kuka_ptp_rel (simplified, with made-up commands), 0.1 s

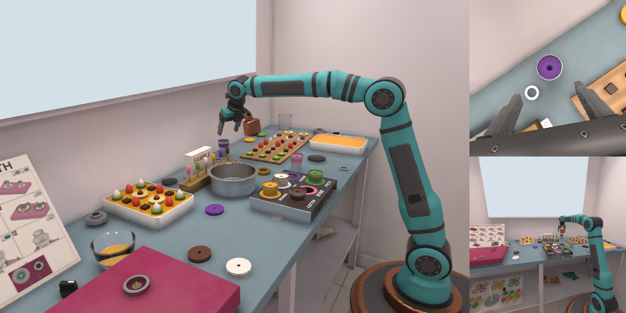R joints -18 16 78 -11 63 -153, 880 221 137, 42 -5 -91, -11 -99 0, 81. Base. Camera -202 1181 524, 69 -64 -33, -68 -73 -2

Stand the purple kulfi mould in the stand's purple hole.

PTP_REL {A1 0.29, A2 0.34, A3 0.31, A4 0.21, A5 -0.80, A6 -0.38}
